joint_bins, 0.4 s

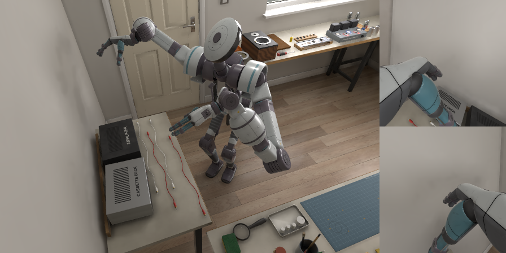R joints 85 108 -11 138 63 -100 129, 493 -536 554, 75 -12 -65, 0 -98 19, 119, tips 21 -14 152, 30 130 154, 6 130 155. L joints 88 37 -23 135 53 -84 84, 644 40 436, 23 -76 -61, -97 -11 -22, 119, tips 21 13 152, 30 -130 154, 6 -130 154. Torso joints 346. Base. Camera 1351 569 1277, -59 -40 -70, -53 85 -4

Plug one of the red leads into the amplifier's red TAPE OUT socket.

128 128 128 128 128 128 128 255 128 128 128 128 128 128 128 128 128 128 128 128 128 128 128 128 255 128 128 128 128 128 128 128 128 128 128 112 88 140
